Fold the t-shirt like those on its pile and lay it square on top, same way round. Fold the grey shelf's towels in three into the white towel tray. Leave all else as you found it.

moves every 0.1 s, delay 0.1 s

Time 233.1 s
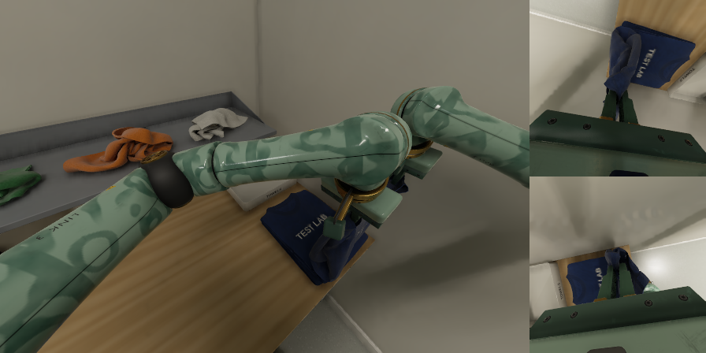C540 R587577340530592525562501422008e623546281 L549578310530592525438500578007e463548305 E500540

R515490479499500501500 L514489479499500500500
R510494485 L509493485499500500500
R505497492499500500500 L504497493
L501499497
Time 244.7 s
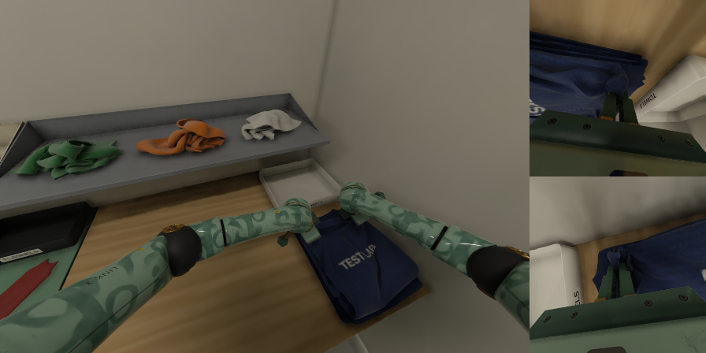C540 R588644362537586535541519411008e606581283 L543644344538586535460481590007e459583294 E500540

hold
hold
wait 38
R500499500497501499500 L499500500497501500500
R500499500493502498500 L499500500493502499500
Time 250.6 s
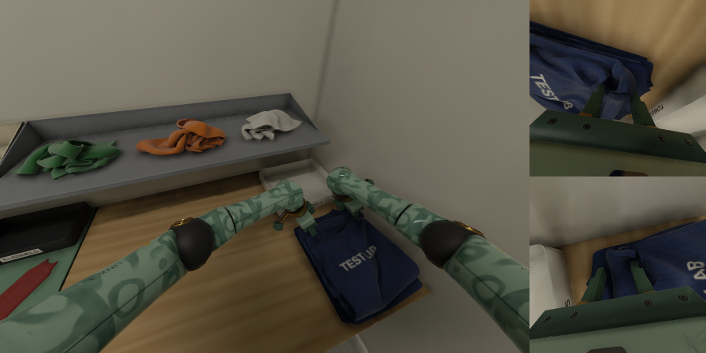C540 R588643363545589506534489406044e590579294 L543643346545589506466511594044e466579295 E500540

R498497503 L499497503
L498498503
R499498501 L499498502
R500499501
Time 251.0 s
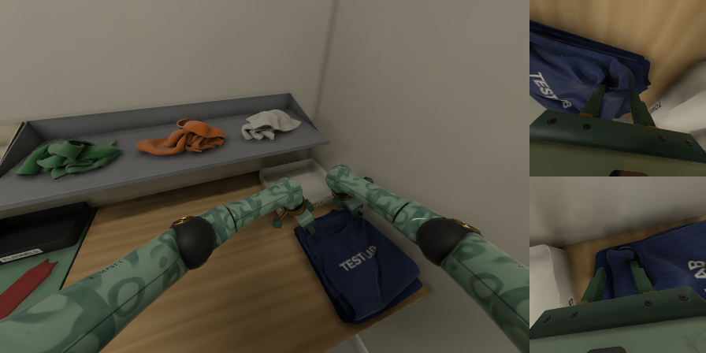C540 R587642364545589506534490406044e589578295 L542642347545589506466511594044e467578295 E500540

hold
hold
hold
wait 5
R500503498501499501500 L500503498502500501500
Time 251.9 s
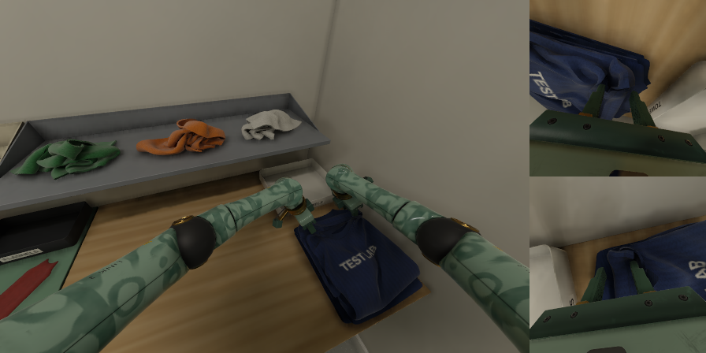C540 R587642365545589506534490406044e589578295 L543642347545589506466511594044e467578295 E500540

R500506498503499502500 L500506498503499501500
R500506500503499502500 L500506500503499501500
R499503504503499501500 L498504503503499502500
R497502508503500501500 L496502508503499502500
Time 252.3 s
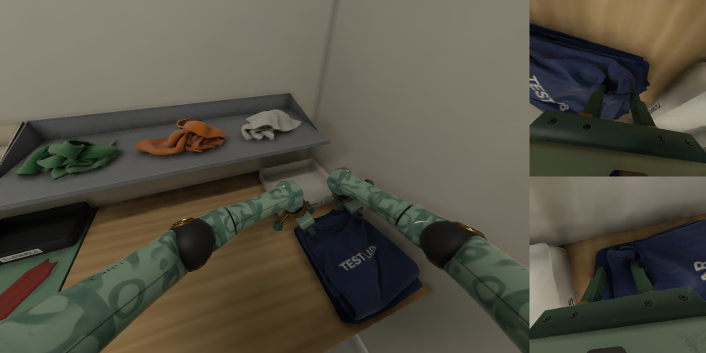C540 R587644365543590510535493407044e591579294 L543644347543590510465507594044e466579295 E500540

R495501512 L495501513
R493500514502499501500 L495500515502500500500
R494499515503499501500 L495499514503500500500
R494499514 L494498514503499501500
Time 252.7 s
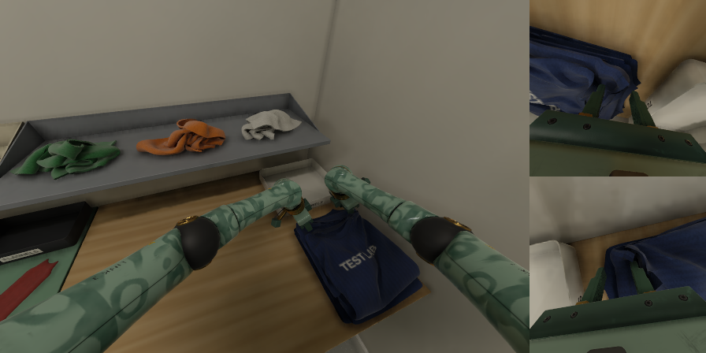C540 R585645370541590513536497407044e586578296 L540645353542590513465503593044e469577294 E500540

R494498513502499500500 L495498513502499501500
R495497512503499500500 L495498512502499501500
R496497511503499501500 L496498511503500501500
R496495509503499501500 L497496509503500501500
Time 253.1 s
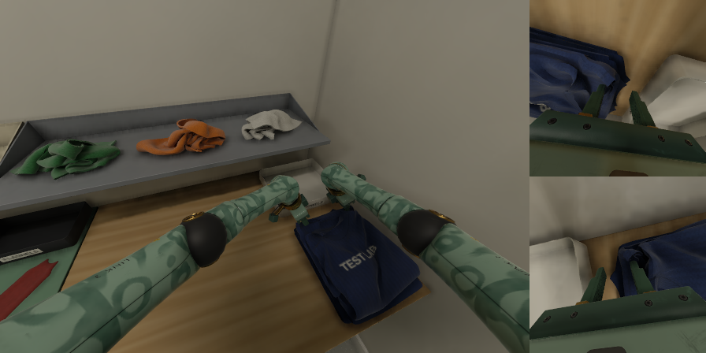C540 R583644376541590516536500407044e580576299 L538644358541590516464500593044e473574294 E500540

R497493507503500501500 L497493507502499501500
R498490506502500501500 L497490506502499501500
R498487505502499501500 L498487505503499501500
R498488503502499501500 L499488503
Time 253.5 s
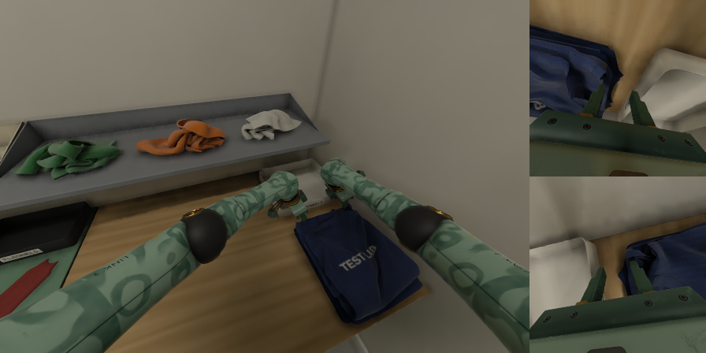C540 R582641379539590520537504407044e579575300 L537641361539590520463496593044e474572295 E500540

R500491501 L499491501501500501500
hold
hold
hold
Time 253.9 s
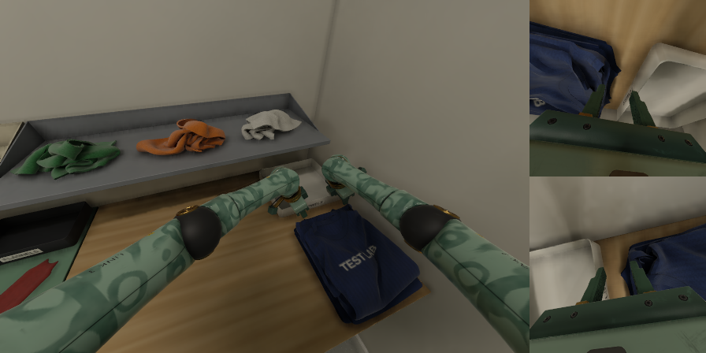C540 R582638380538590521538506408044e581574300 L537638362538590521463494593044e470572296 E500540

hold
L500499499
hold
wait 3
R500498494500500501496 L502499495500500501496
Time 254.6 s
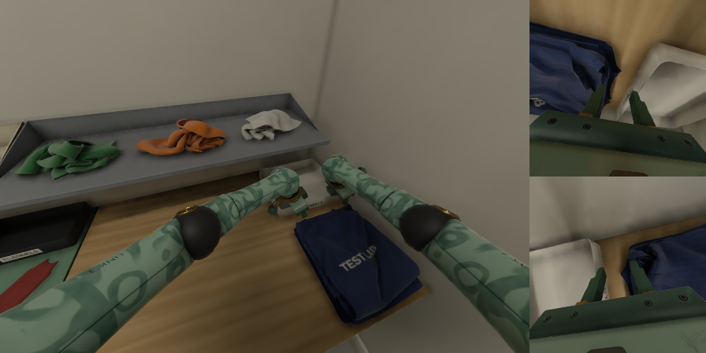C540 R582638380538590521538506408044e581574300 L537638362538590521463494593044e470572296 E500540

R500497488499500502500 L505498490499500501500
R501496483498500502500 L508498485498500502500
R501496481497500502500 L509497483497500502500
R501497481497501503500 L509498483497500503500
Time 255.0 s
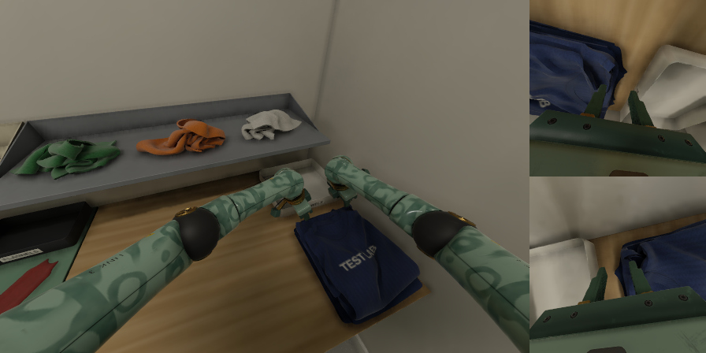C540 R582637375537591520538505407040e587576297 L539637359537591520463495593040e469573296 E500540

R501498482497501503500 L508499484497500503500
R500499484497500503500 L508499486497501503500
R500500486497500503500 L506499487497501503500
R500499488497501503500e510498496 L505499489497500503500
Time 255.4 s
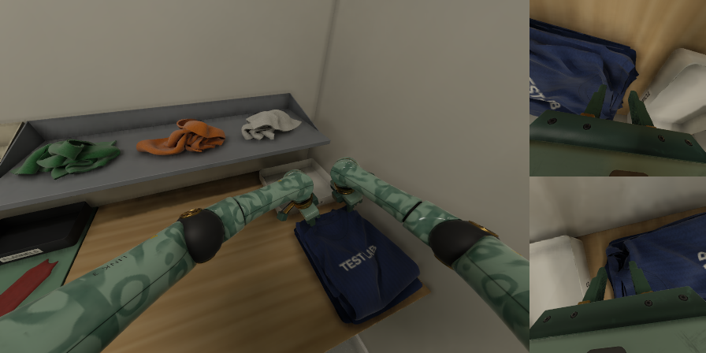C540 R582636367532593516537503407040e594577293 L543637351532593515463498593040e472573296 E500540

R499499489497501503500 L505500489497500502500e507495499
R500501491497500502500 L504501491498500502500
R499505492 L504504493
R499510493499500501500 L504510494
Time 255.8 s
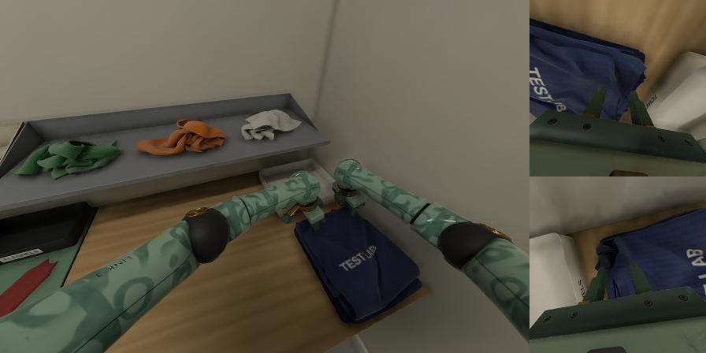C540 R582637363529595512537500407040e597577292 L545638347529595512463500593040e474571295 E500540

R500514495 L503515495
R500516497 L502516496499501500500e510500495
R499515499 L500513498e509496497
R500511500 L498509500501500500500e505498499
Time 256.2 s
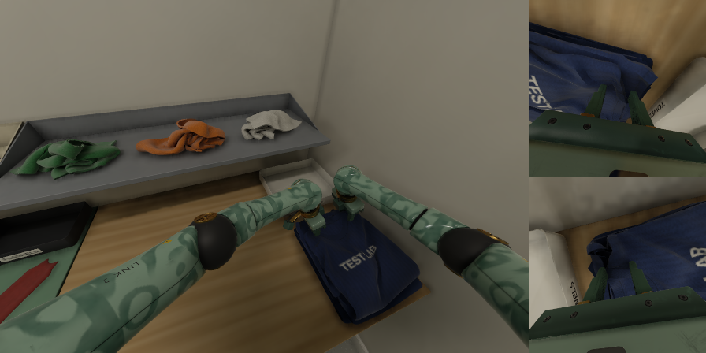C540 R582643361529595511536500407040e597579290 L546644345529595511464501593040e478572292 E500540

R500507499 L499506499e502499499
R499503499 Le501499500
hold
hold
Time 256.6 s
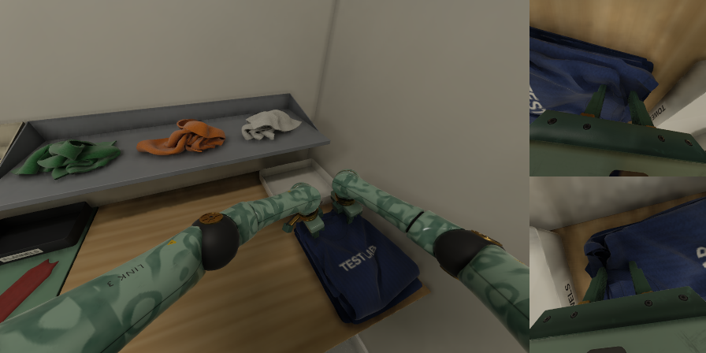C540 R582646361529595511536500407040e596581290 L546646346529595512464500593040e479571292 E500540

L499500500
hold
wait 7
R500501499500500500495 L500499500500500500495
R500502499
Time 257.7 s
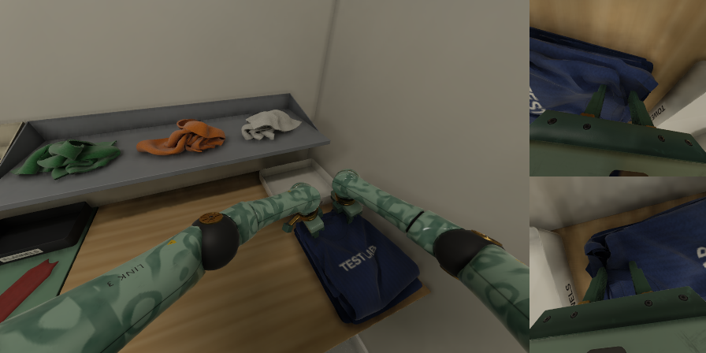C540 R582646361528595511536500407040e596580290 L546646346529595512464500593040e479571292 E500540

R500501500500500500495 L500500499500500500495
R500500500500500500495
R500499500500500500495 L500500500500500500495
R500500499500500500495 L500499500
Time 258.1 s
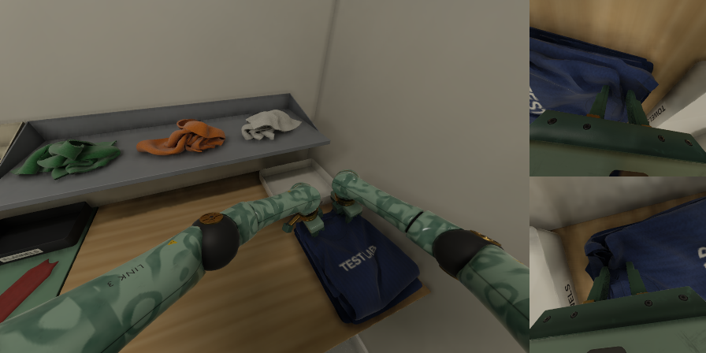C540 R582646362529595511536500407030e596581290 L546646346529595511464500593031e480571292 E500540

R500500499500500500495 L500499499500500500495
R500500499500500500495
R500499500500500500495 L499500500500500500495
R500499500500500500495
